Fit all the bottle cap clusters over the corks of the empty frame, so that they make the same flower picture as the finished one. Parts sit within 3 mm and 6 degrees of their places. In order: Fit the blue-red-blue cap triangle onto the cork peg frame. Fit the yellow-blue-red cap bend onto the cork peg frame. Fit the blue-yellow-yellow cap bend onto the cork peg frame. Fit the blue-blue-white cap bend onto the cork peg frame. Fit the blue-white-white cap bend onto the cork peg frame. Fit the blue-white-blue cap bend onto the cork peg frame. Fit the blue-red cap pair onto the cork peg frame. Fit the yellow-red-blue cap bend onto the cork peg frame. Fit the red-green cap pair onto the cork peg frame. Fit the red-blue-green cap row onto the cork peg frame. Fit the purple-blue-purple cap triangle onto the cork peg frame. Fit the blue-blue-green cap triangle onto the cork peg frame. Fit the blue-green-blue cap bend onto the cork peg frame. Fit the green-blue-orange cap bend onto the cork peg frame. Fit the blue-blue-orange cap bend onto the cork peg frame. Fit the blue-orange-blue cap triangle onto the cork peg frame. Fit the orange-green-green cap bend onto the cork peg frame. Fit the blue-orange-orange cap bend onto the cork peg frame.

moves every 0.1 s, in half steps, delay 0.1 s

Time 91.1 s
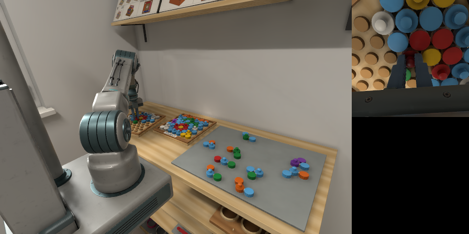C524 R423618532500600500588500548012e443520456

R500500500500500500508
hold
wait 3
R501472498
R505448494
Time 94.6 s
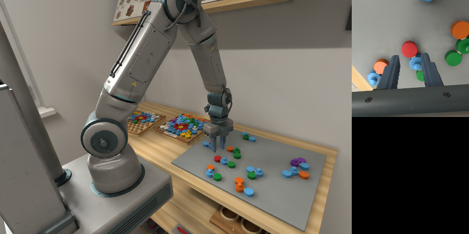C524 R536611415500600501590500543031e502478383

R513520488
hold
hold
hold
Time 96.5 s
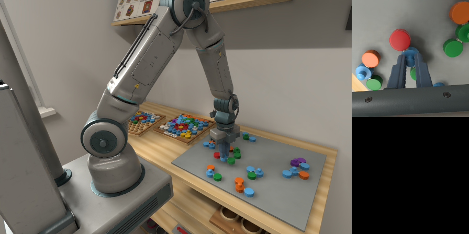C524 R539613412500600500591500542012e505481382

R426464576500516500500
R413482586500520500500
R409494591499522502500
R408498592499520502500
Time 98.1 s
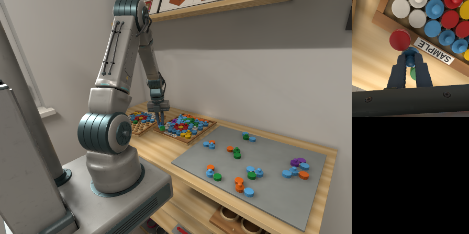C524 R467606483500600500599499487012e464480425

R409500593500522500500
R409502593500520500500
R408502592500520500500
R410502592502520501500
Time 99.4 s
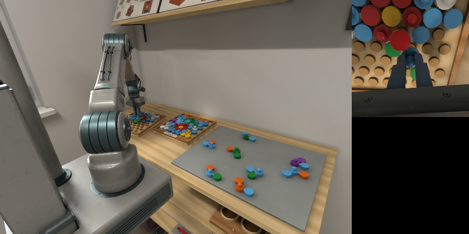C524 R430610520500600500591500459012e440503448

R500514500
R500528500
R500534500
R500530500
R501522498
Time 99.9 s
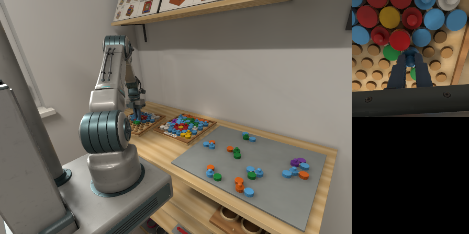C524 R430614520500600499591500459012e440505449

R501516498
hold
hold
hold
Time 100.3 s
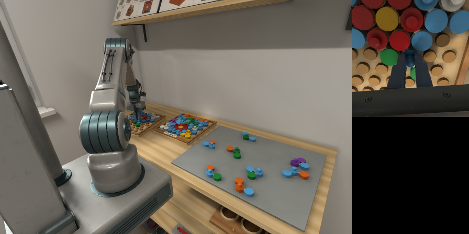C524 R430618520500600500591500459012e440507450

R500500500500500500510
R500500500500500500508
hold
hold
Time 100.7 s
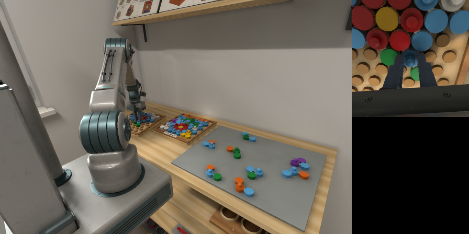C524 R430618520500600500591500459020e440507450

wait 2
R501472498
R507450495
R530450481
R558474460500498500511
R588492441
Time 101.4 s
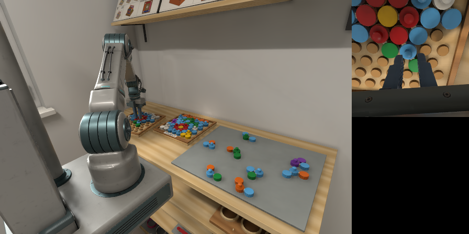C524 R432611519500600500591500459020e442502447

R604496428
R611498424
R611500424500498500500
R611500424
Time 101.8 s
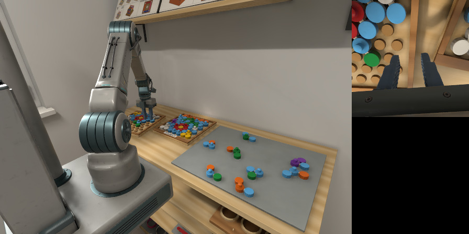C524 R451609506500600500592500460031e452493440

R612500422
R612498422
R611500424500498500500
R611498424
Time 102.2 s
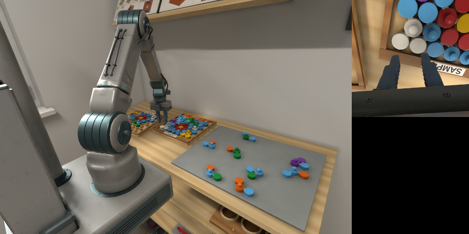C524 R474610490500600500592500460031e465486432

R611500424
R611498424
R611500424498498499500
R612500425
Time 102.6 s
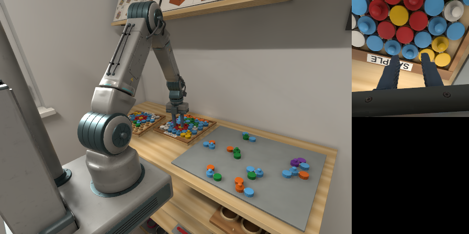C524 R496610475499600500592501461031e477483423

R612500425
R612500425
R611500424500498500500
R611500424
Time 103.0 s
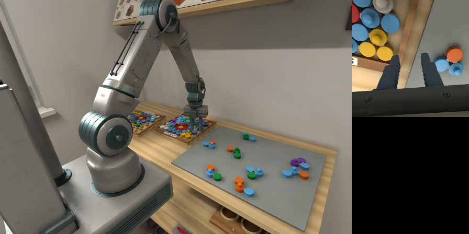C524 R519610460500600500593500462031e488483414

R612500425
R612500425
R612500425501498498500
R611500424
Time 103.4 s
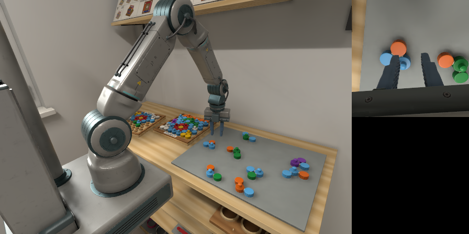C524 R542610445499600500593500463031e500485405

R611502424
R612500425
R612500425
R611500424500498500500
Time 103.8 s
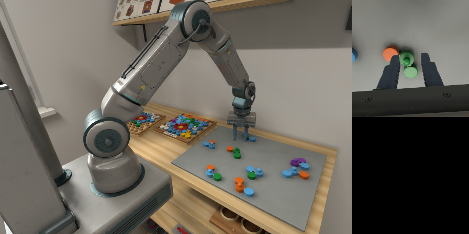C524 R564610429500600500593500464031e511490395

R611502424
R611502424
R611502424
R601506431500498497500
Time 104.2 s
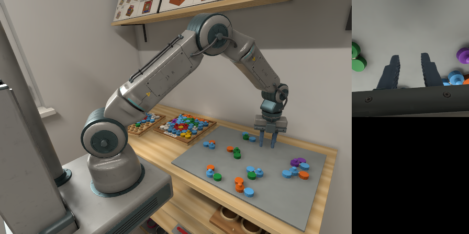C524 R587610414499600500594501465031e522500386

R588512441
R561520460
R536526473
R515520489
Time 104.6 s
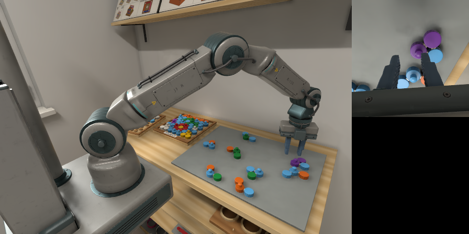C524 R604612402500600500594500466031e530512381

R505508497
hold
hold
hold
R499518502
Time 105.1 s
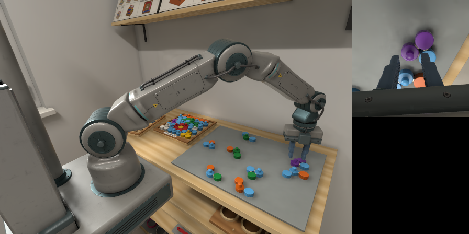C524 R606614401500600500594500466031e532515380

R499532502
R499530502
R502514501500500500468
R500504500
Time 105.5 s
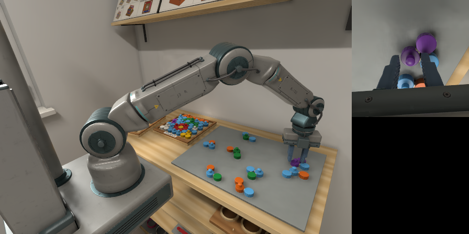C524 R606619401500600500594500466031e533517381

hold
hold
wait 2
R497474500
R492446506500504500500
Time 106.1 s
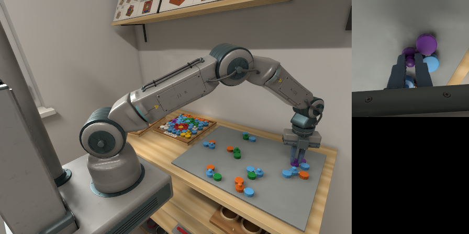C524 R606619401500600500594500466012e533517381

R468432525500512500500
R438446547500520500500
R410466568500528500500
R398480576499534502500
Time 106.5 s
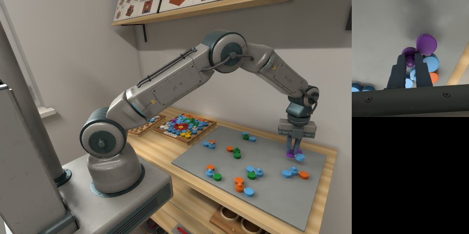C524 R600609406500600500591500459012e527507383

R391492581499538502500
R390498582500538503500
R390500579500536503500
R390500579500536500500
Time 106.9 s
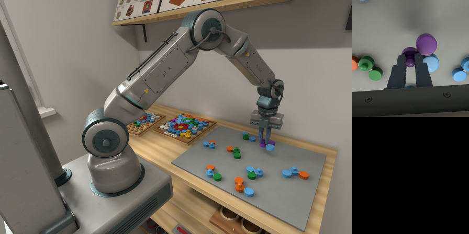C524 R579606421500600500578500438012e515494393

R391500581500536500500
R390498582500536500500
R391498581499536502500
R391500581499538502500
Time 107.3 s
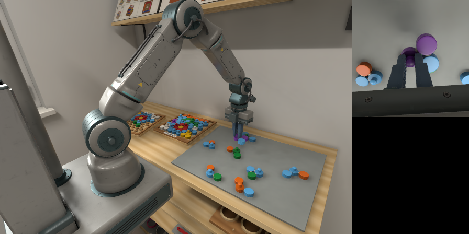C524 R557606437501600500560500420012e503487404

R391500581499538502500
R392500579500538500500
R391498581500536500500
R391500581500536500500
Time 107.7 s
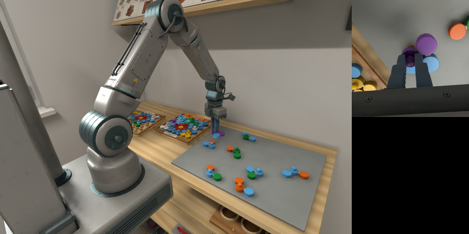C524 R535606453500600500537500407012e490484414

R391500581500536500500
R392500579500536500500
R391500581502538501500
R391500581502538501500
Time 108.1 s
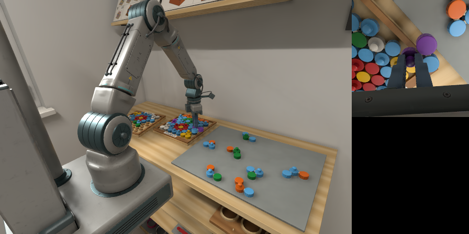C524 R513606470500600500513500401012e475483424

R391500581500538500500
R393500582500536500500
R392502579500536500500
R392502579500538500500
